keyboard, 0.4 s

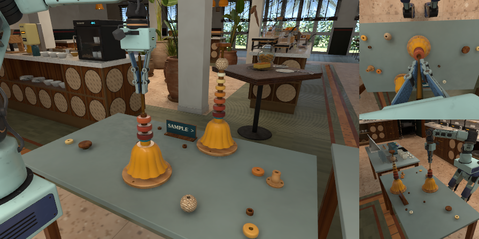R -126 183 737, 0 100 1, -96 0 27, 8. Base. Camera 524, 0 38 93, 100 0 0

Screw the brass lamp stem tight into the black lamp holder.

> e30 x8
